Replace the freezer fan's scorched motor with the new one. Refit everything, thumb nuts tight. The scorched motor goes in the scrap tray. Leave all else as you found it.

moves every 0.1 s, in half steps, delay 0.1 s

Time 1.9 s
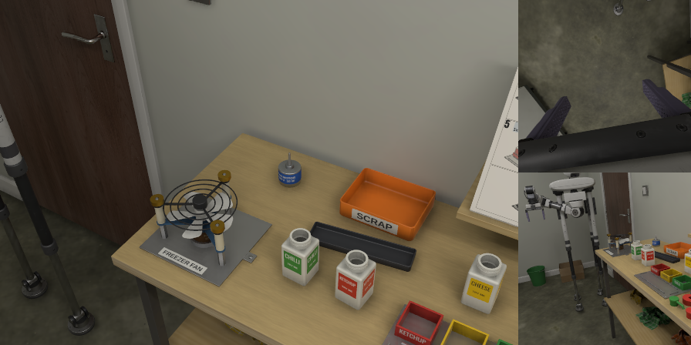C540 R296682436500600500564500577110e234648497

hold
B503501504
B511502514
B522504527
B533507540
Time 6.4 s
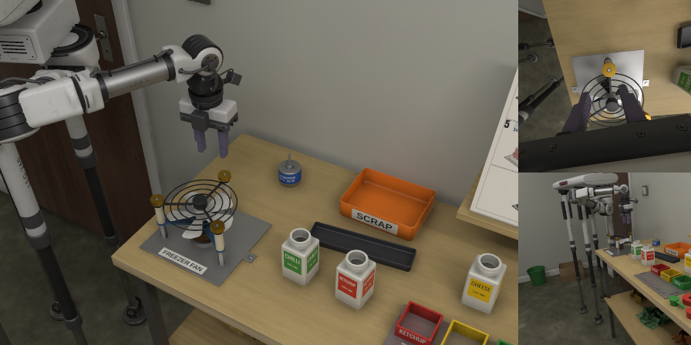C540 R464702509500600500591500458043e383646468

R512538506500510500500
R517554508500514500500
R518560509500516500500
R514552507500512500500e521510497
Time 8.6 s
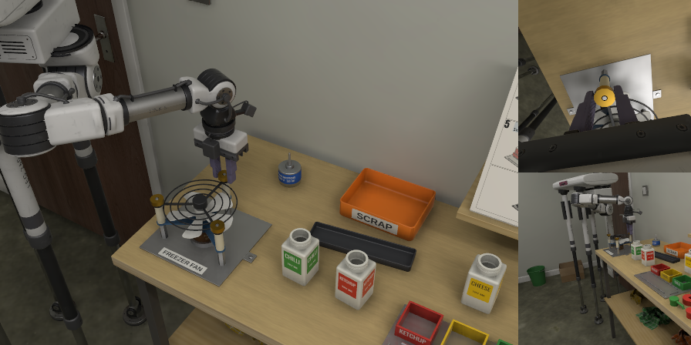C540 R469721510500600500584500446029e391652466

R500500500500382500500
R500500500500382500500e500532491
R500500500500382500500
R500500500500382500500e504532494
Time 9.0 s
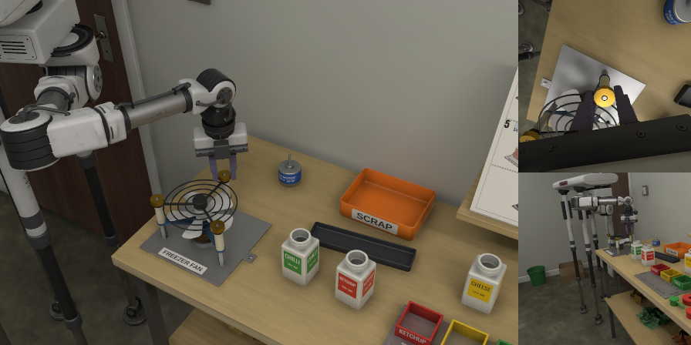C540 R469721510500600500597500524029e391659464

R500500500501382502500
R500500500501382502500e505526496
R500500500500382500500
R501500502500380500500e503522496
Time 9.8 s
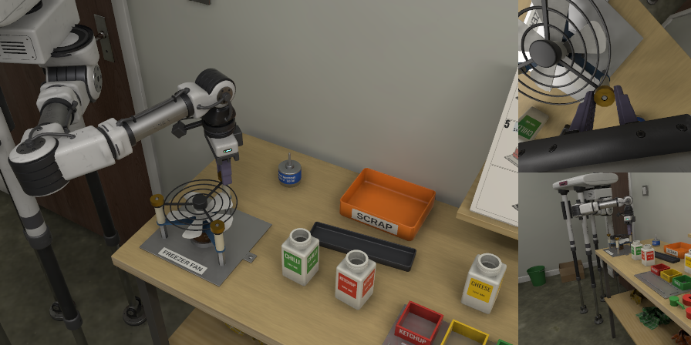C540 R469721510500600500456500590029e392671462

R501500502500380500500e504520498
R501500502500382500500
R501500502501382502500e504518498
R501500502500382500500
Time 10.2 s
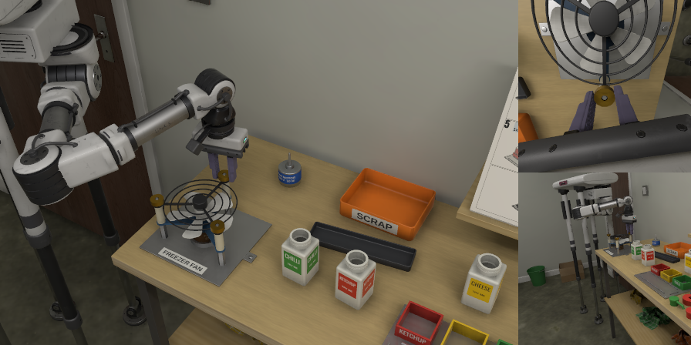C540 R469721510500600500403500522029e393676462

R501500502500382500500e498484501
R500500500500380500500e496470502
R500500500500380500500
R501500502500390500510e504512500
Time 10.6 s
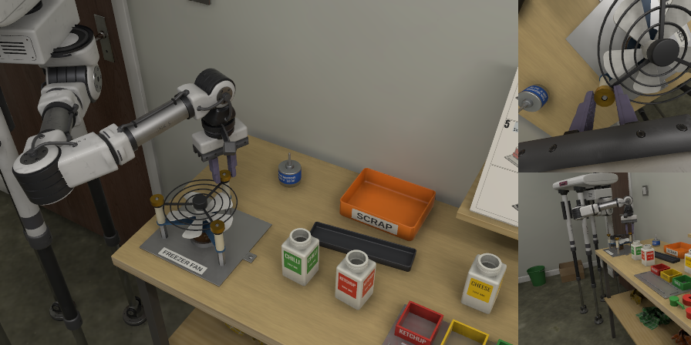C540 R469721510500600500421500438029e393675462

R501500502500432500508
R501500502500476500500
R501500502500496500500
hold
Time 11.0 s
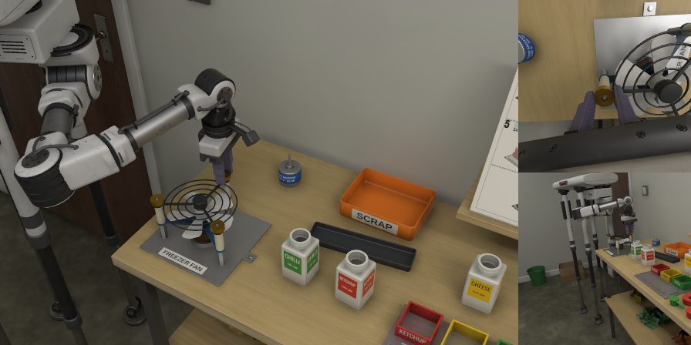C540 R469721510500600500464500407033e393677462

hold
R499500498500508500500
R499500498500548500500
R500500500500590500500e498486501
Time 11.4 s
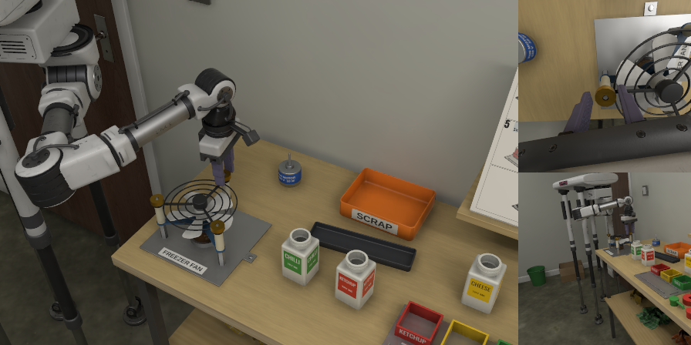C540 R469721511500600500462500408039e393677462

R500500500500610500500
R500500500500614500500e496474502
R500500500500614500500
R500498500500614500500e496476502
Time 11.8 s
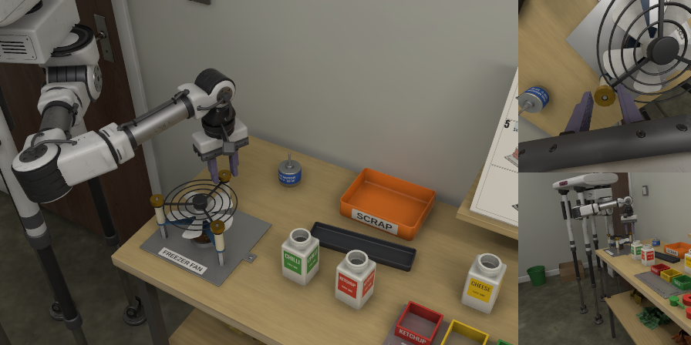C540 R469721510500600500409500459037e393673462

R500500500500614500500
R500500500500614500500e496478502
R500500500500614500500e497472504
R499500498500614500500
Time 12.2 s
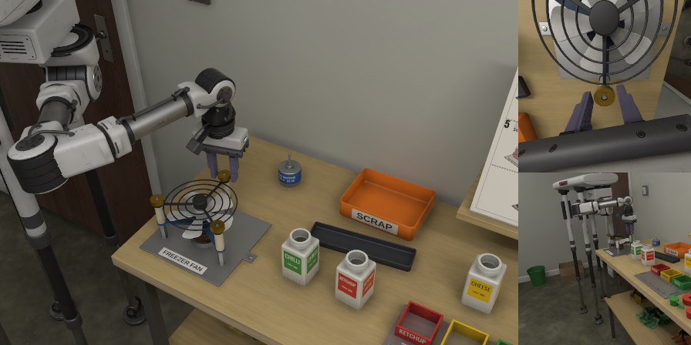C540 R469721511500600500409500542037e392668463

R500500500500614500500e495476503
R500500500500614500500e495470504
R500500500500614500500
R500498500500614500500e496470506
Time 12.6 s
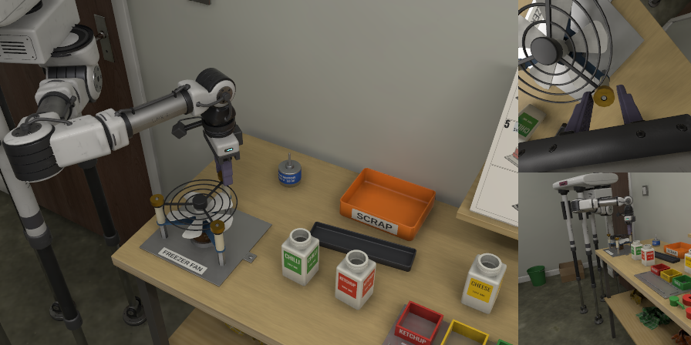C540 R469721511500600500462500593037e391662464

R500500500502612499500e495466509
R500500500502612499500
R499500498500614500500e498466510
R500500500500614500500
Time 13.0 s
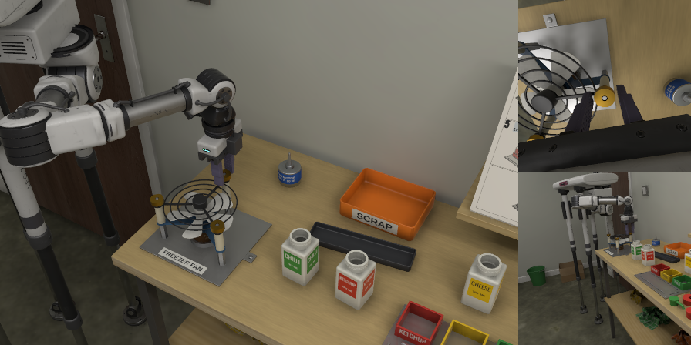C540 R469721511500600500554500584037e391656465

R500500500500614500500e500498500
R500500500500614500500
R500500500500614500500
R500500500500606500463e498484505
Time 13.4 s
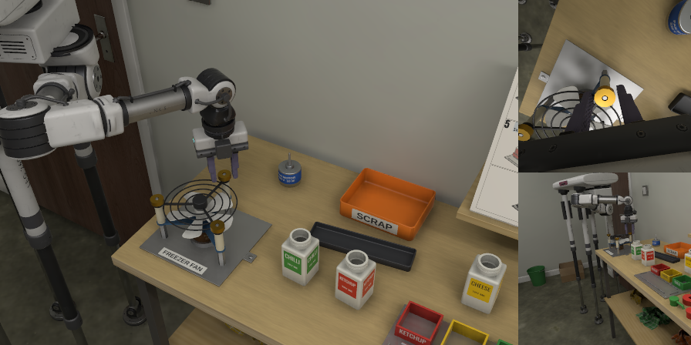C540 R469721511500600500597500524037e391653466

R500498500500566500500
R500500500500524500500
R500500500
hold
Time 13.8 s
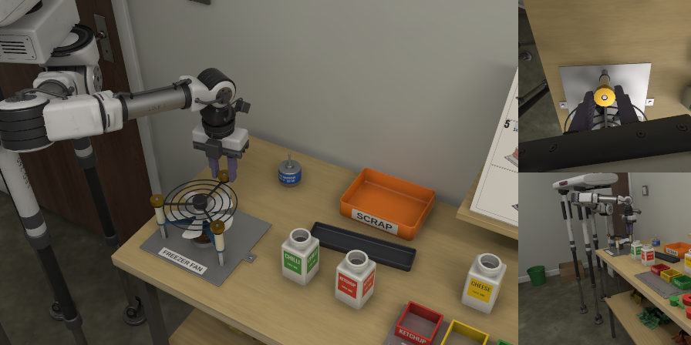C540 R469721510500600500593500463029e390650467

hold
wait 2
R500500500500450500500
R500500500500400500500
R500500500500382500500
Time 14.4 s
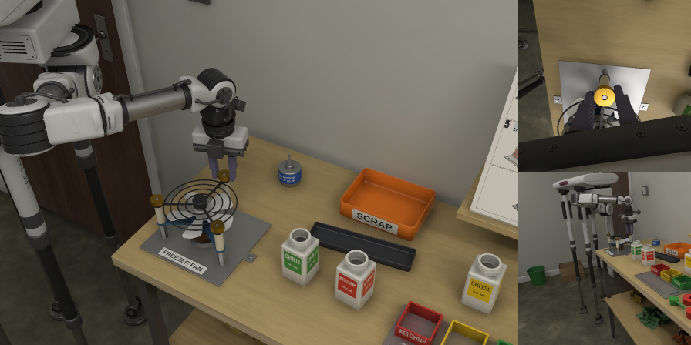C540 R469721510500600500597500477029e390652466

R501500502500382500500e505534491
R501500502500382500500
R500500500500382500500e504530494
R501500502500382500500
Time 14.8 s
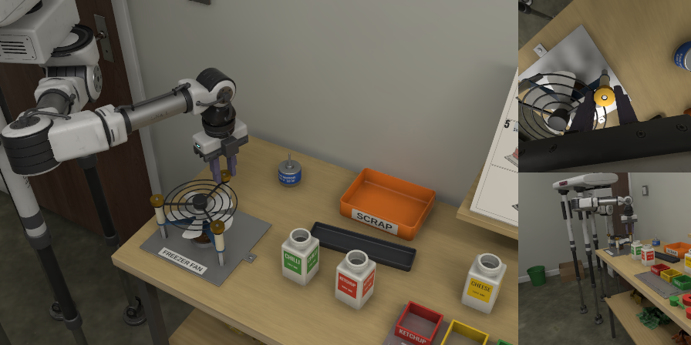C540 R469721510500600500572500569029e391660464

R501500502500382500500e505526496
R501500502500380500500
R501500502500380500500e503524496
R501500502501382502500
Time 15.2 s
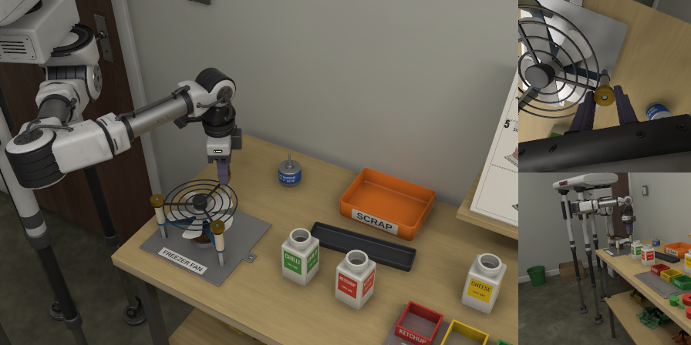C540 R469721510500600500491500600029e392667463

R501500502501382502500e505522497
R499500503500382500500
R499500503502382499500e504522500
R499500503502380499500
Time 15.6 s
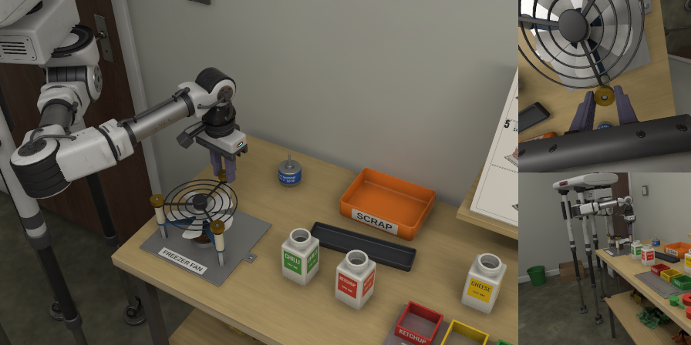C540 R469721510500600499424500565029e393672462

R499500503500380500500e501522497
R499500503500382500500
R499500503501382502500e504518498
R499500503501380502500e498482501
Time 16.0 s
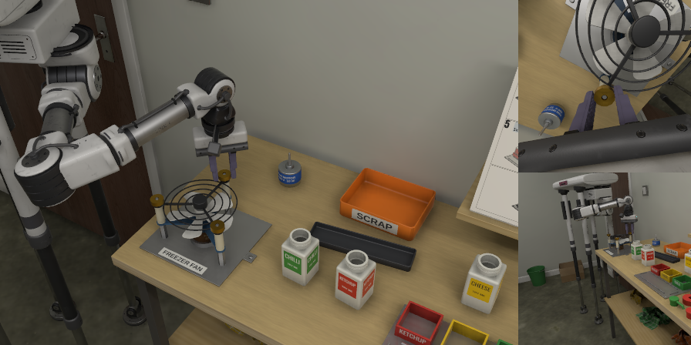C540 R469721510500600500404500471029e393676462

R498500501501380502500e493478499
R498500501501382502500
R498500501500390500510e499514498
R499500503500430500508
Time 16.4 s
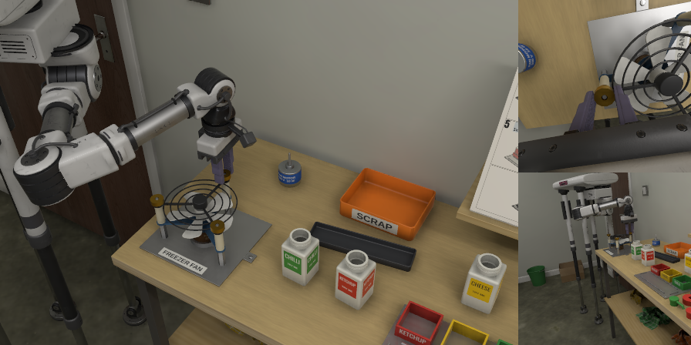C540 R468721510500600500462500407029e393676462

hold
R499500503501496502500
hold
hold
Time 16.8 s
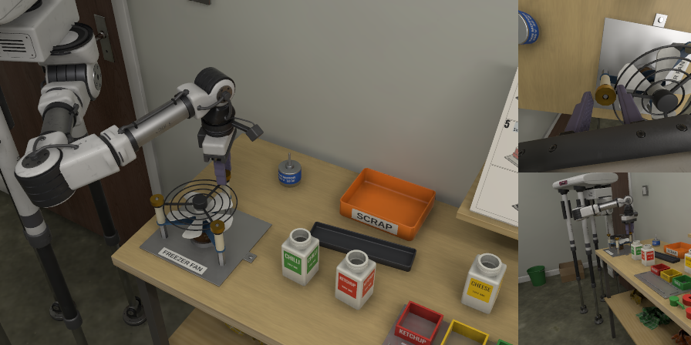C540 R468720511500600500483500402037e393677462

R499502498500510500500
R500502500500548500500
R502500499500590500500e498486501
R502500499500610500500
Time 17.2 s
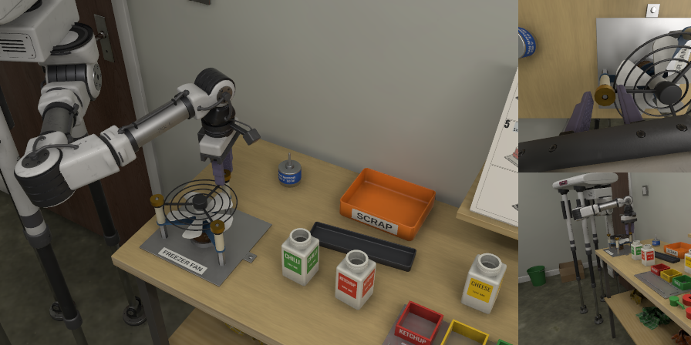C540 R468721511500600500459500409037e393677462

R500498500500614500500e496476502
R500498500500614500500
R500500500500614500500e496476502
R500502500500614500500
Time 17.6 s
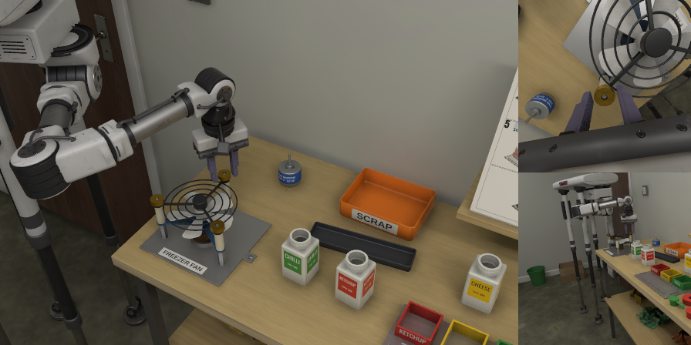C540 R469721511500600500404500471037e393672462

R499500498500614500500e498470505
R500500500500614500500
R500498500500614500500e498470505
R500500500500614500500
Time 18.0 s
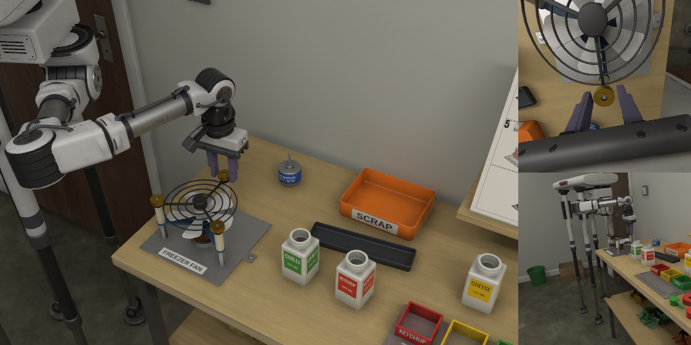C540 R469721511500600500410500544037e392667463

R499500498500614500500e499470507
R499500498500612500500
R500500500500612500500e496470506
R500500500500614500500
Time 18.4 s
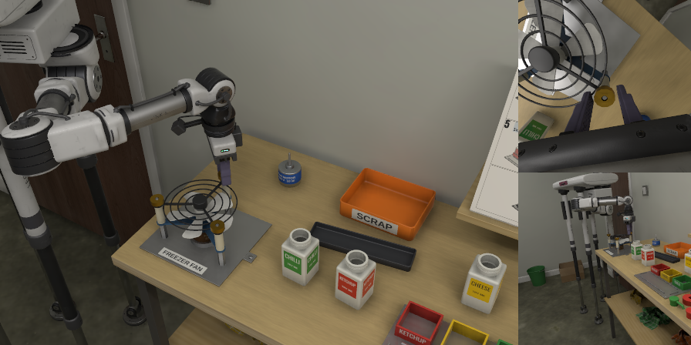C540 R468721510500600500474500597037e391660464

R500500500500614500500e497468508
R500500500500614500500
R500498500500614500500e495466509
R500500500500614500500e498494501
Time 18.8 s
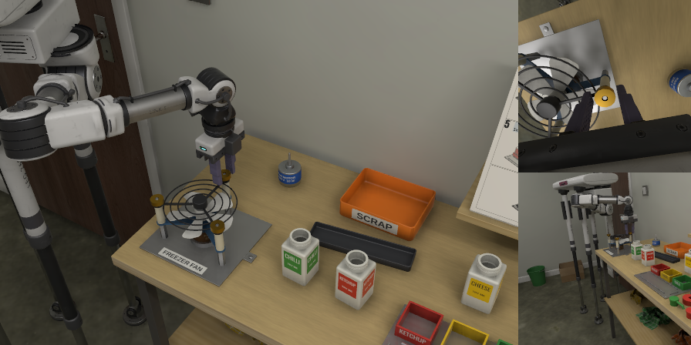C540 R468721511500600500565500576037e391654466

R500500500500614500500
R502500499500614500500e499502498
R500500500500606500463e498510496
R501500502499566498500
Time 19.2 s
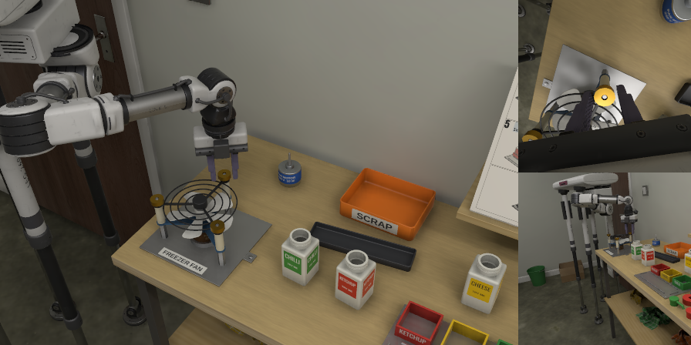C540 R469721510499600500600501501037e391652466

R500500500
R500500500500504500500
hold
hold
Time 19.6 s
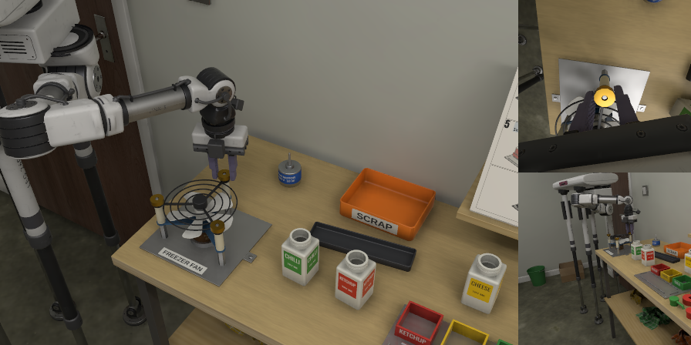C540 R469721511500600500598500482029e390653466

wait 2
R500500500500450500500
R500500500500400500500
R498500501500382500500e503534492
R498500501501382502500
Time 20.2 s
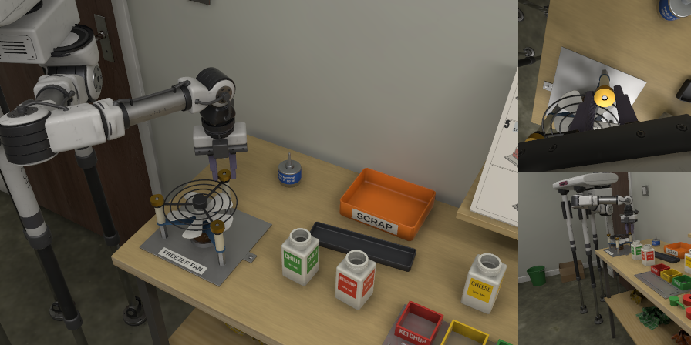C540 R469721511500600500600500507029e391657465

R498500501501382502500e504528494
R500500500500382500500
R500500500500380500500
R500500500500380500500e505530496
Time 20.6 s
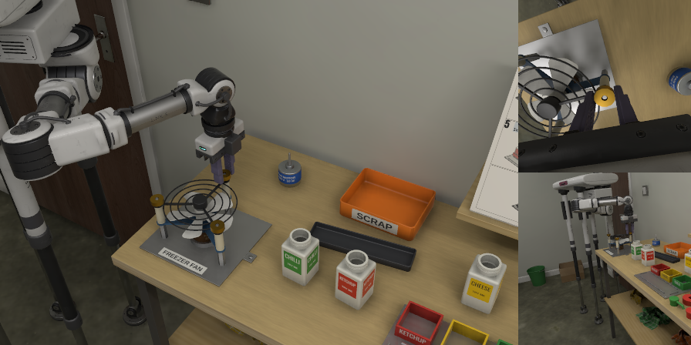C540 R469721510500600500548500588029e391664463

R500500500500382500500
R500500500500382500500e506520499
R500500500500382500500
R500500500500382500500e506522499
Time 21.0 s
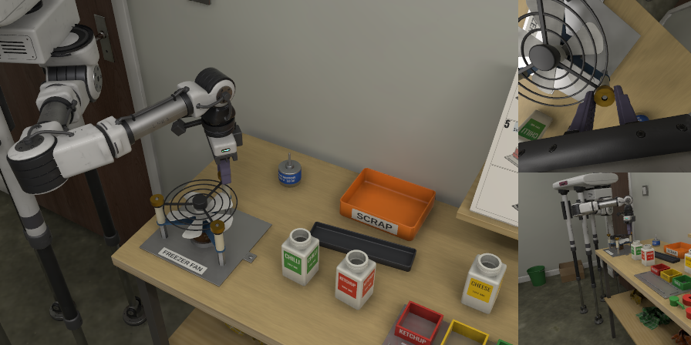C540 R469720510500600500472500596029e392670462

R500500500500382500500
R500500500500380500500e504522498
R500500500500380500500
R500500500500382500500e504516500
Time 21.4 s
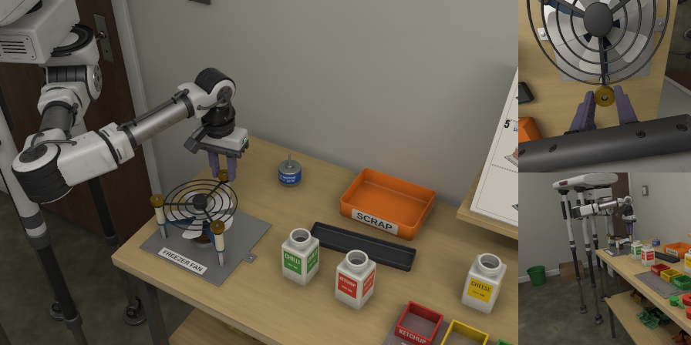C540 R469720510500600500404500528029e393675462

R501500502500382500500e500494500
R500500500500382500500e496482500
R500500500500382500500e498490501
R500500500500382500500
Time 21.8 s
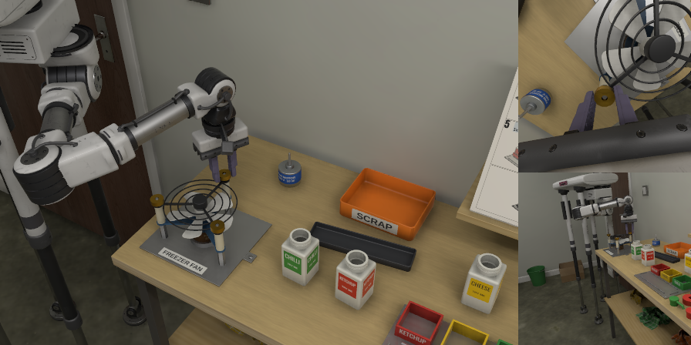C540 R469720510500600500412500453029e393675462

R501500502500380500500e504522498
R501500502500388500510
R501500502500430500508
hold
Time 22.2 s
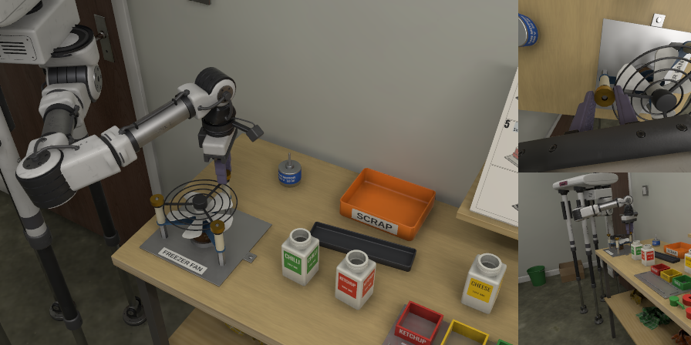C540 R469720510500600500490500400029e394678462

hold
R498500501500508500500
R497500499500548500500e493486499
R499500498500590500500
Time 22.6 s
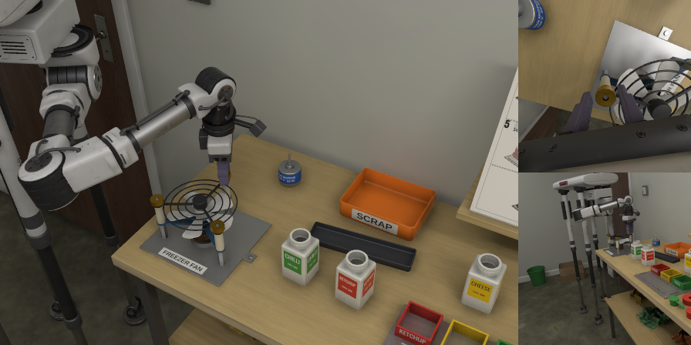C540 R469720511500600500499500400039e394679462

R500500500500610500500e496482500
R500500500500614500500e496476502
R500500500500614500500
R500500500500614500500e496476502
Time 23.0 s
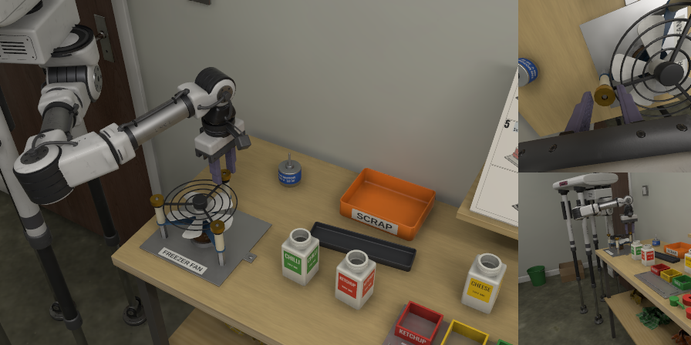C540 R468720511500600500439500421037e393674462

R500500500500614500500
R500500500500614500500e496478502
R500500500500614500500
R500500500500614500500e497474504
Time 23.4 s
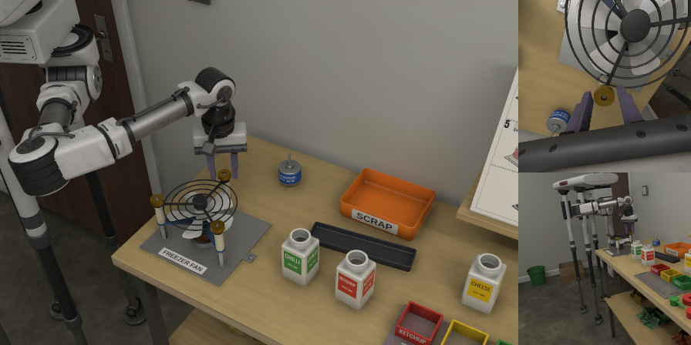C540 R468720511500600500400500505037e392670462

R500500500500614500500
R500500500500614500500e495472504
R499500498500612500500
R499498498500612500500e496470506
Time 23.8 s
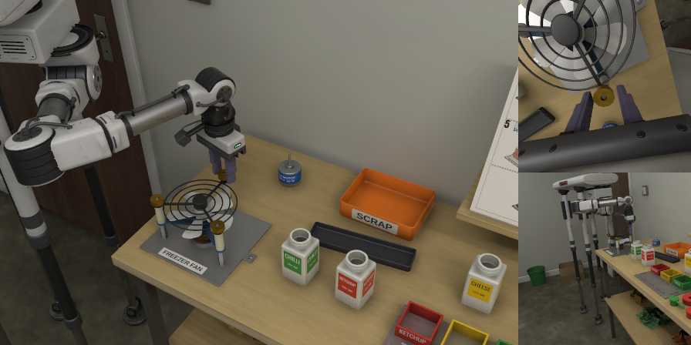C540 R468720511500600500439500579037e391664463

R500498500500614500500
R500500500500614500500e497466508
R500500500500614500500
R500500500500614500500e498466510
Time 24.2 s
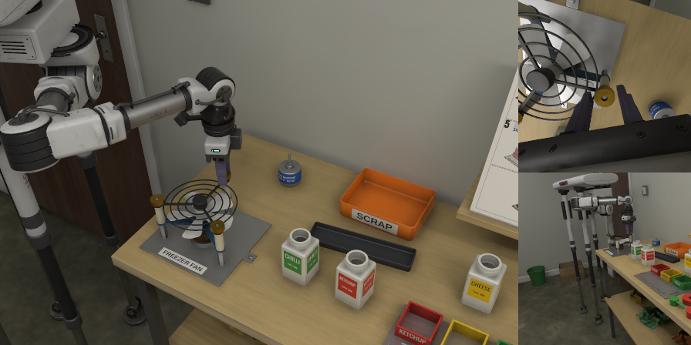C540 R468720511500600500519500598037e391658465

R500500500500614500500
R500500500500614500500e498494501
R500500500500614500500
R500500500500606500463
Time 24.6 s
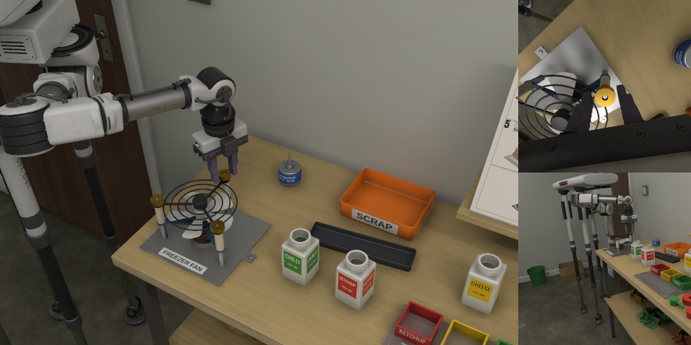C540 R468720511500600500587500550037e390653466

R500500500500566500500
hold
R502500499499504498500
hold
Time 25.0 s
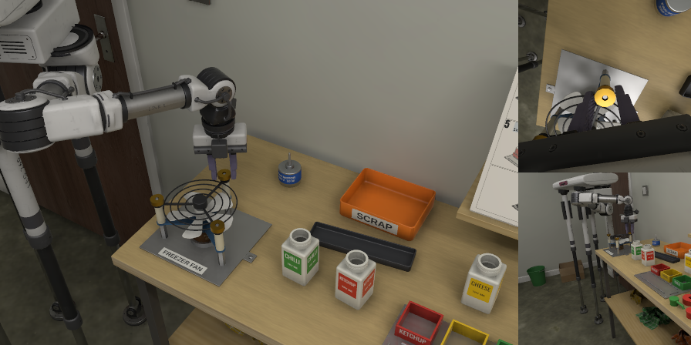C540 R468720511500600500600500501032e390650467

hold
R499500498500498500500
hold
hold
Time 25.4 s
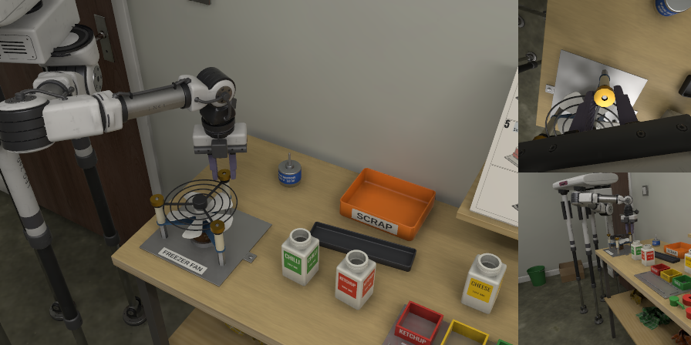C540 R469720511500600500600500501029e390650467

R500500500500452500500
R500498500500402500500e502532490
R500498500500384500500
R500498500500382500500e502534490
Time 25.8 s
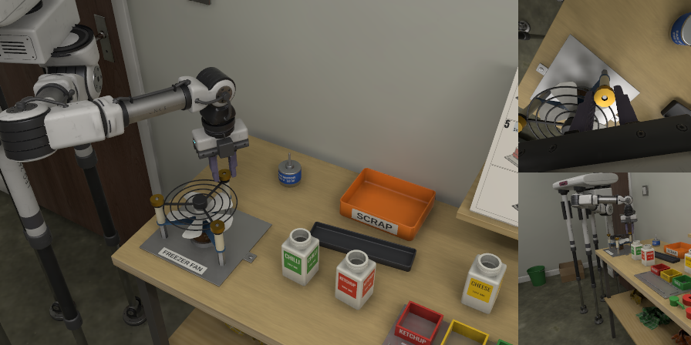C540 R469720511500600500593500536029e390654466

R500498500500382500500
R500498500500382500500e504528494
R500498500500382500500
R500498500500382500500e505528496
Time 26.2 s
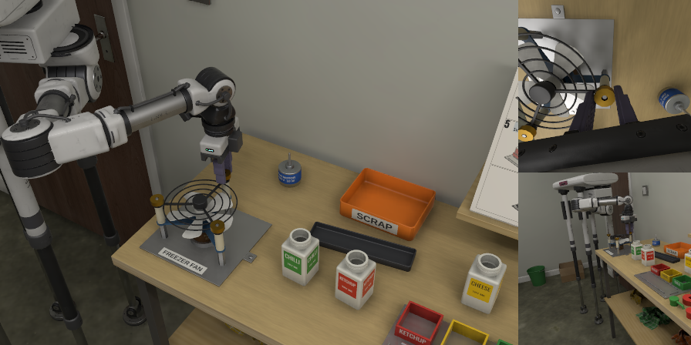C540 R469720510500600500520500598029e391661464

R500496500500382500500
R500496500500382500500e503524496
R500496500500382500500
R500496500500382500500e506520499
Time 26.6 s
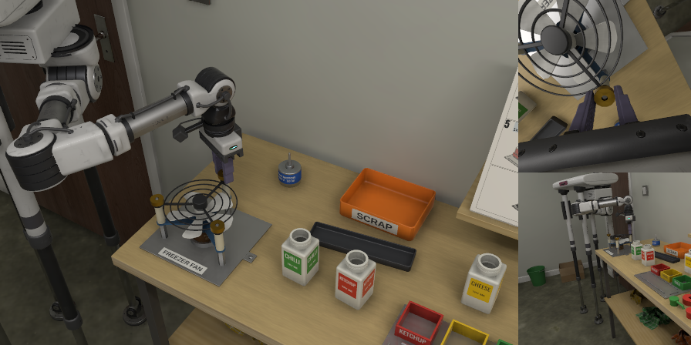C540 R469720510500600500446500584029e392668463

R500496500500382500500
R500496500500384500500e506520499
R500496500500384500500
R501494502500382500500e506518499
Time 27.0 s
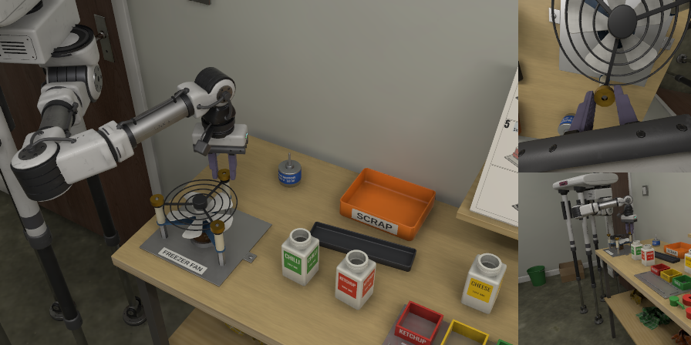C540 R469720510500600500400500501029e393673462

R501494502500382500500
R500494500500382500500e498484501
R500494500500382500500e496472502
R500494500500382500500
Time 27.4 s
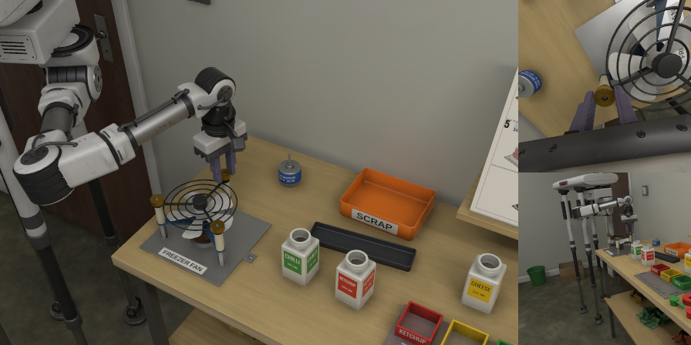C540 R469720510500600500436500423029e393675462

R501494502500382500500e506518499
R499498503500390500500
R498500501500432500500e503506501
R500500500500476500500
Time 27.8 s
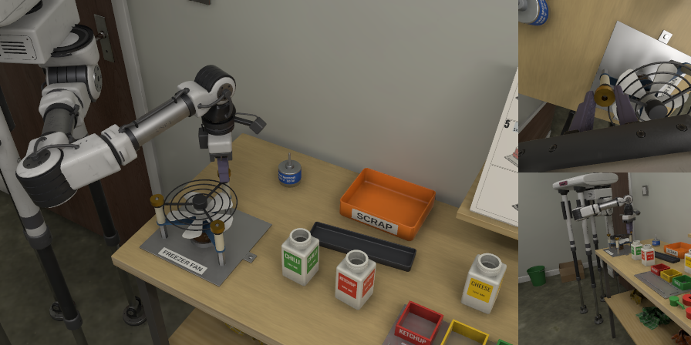C540 R469719510500600500512500401029e394677462

hold
hold
R500480500
R503462501500504500500
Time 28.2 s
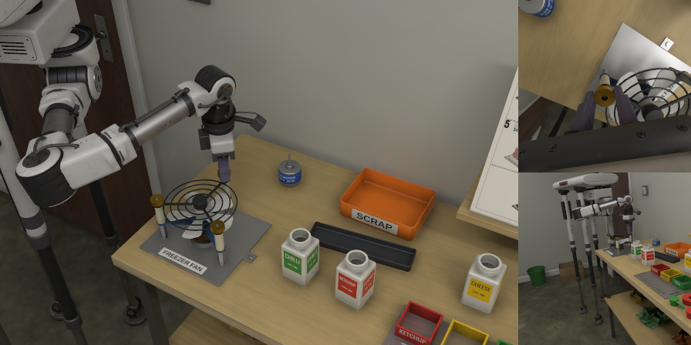C540 R469719510500600500517500401029e394677462

R514464507500520500500e515464504
R530478512500542500500e525436510
R553490523500568500500e547438515
R570502531500590500500e568454521
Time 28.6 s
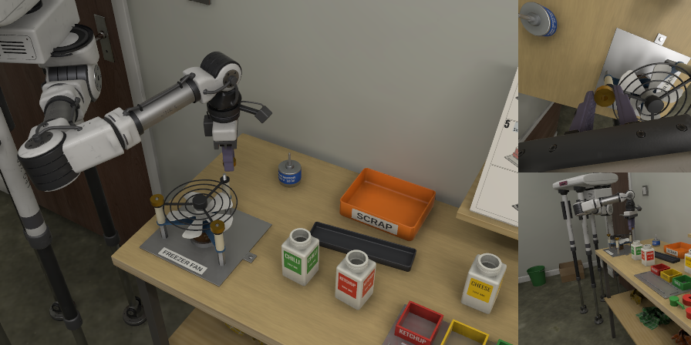C540 R473712512500600500494500400029e397668463

R579510536500600500500e578470525
R582514537499604498500e580480528
R583516536499606498500
R583516536499608498500
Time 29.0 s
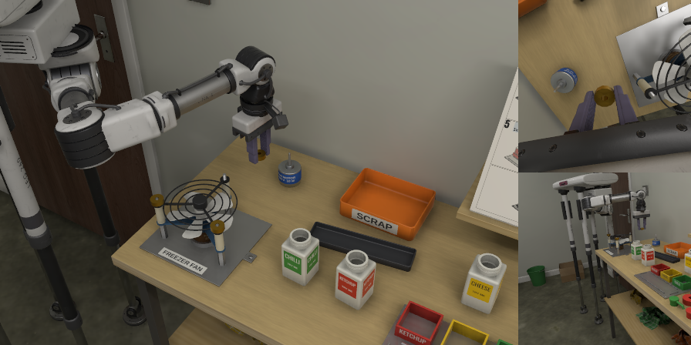C540 R491715520500600500427500431029e414661469

R582518538499606498500
R582522537499606498500
R578530534499606498500e570500544
R573542532499606498500e563502545
